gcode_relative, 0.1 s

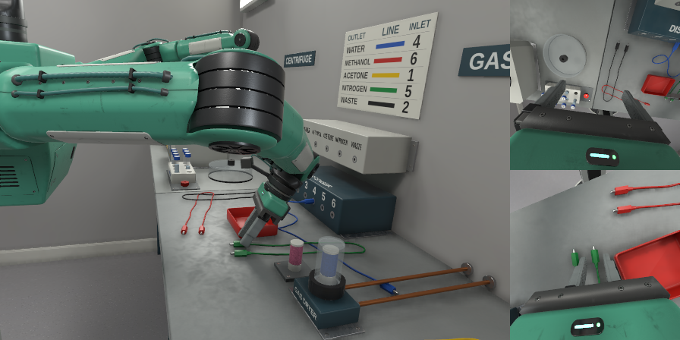R 524 -167 26, -50 10 -86, 18 98 1, 32. L 628 276 281, 0 0 -100, 0 -100 0, 110. Base. Camera 316 -828 360, 31 92 -25, 95 -30 6

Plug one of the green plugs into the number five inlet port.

T1 G91 G1 X-0.7 Y0.1 Z-3.2
